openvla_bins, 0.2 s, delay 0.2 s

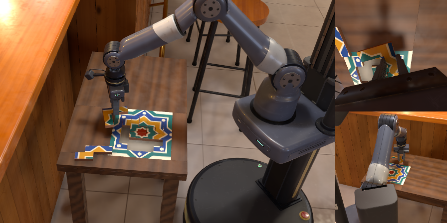R -184 -11 1418, -8 75 66, -24 -66 71, 28. Camera 1762, 8 -75 -66

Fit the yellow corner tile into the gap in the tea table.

134 137 121 133 82 88 0
